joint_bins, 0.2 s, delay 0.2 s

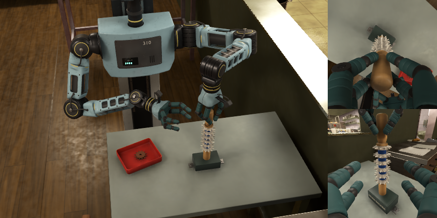R joints 18 19 -63 122 -29 -35 140, 423 130 188, 71 70 -1, 70 -71 0, 66, tips 19 -41 131, 19 41 131, -19 41 131, -19 -42 131. L joints 108 44 -92 88 -77 100 -12, 509 213 261, 0 -1 -100, 54 -84 1, 11, tips 19 13 131, 19 -14 131, -19 -14 131, -19 13 131. Torso joints 625. Base. Camera 1501 -85 1200, -75 10 -66, 16 99 -3

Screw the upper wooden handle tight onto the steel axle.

128 128 128 128 128 128 128 152 128 128 128 128 128 128 128 128 128 128 128 128 132 128 123 127 132 125 216 25 128 128 128 128 128 128 128 128 128 128 128 128 128 128 128 128
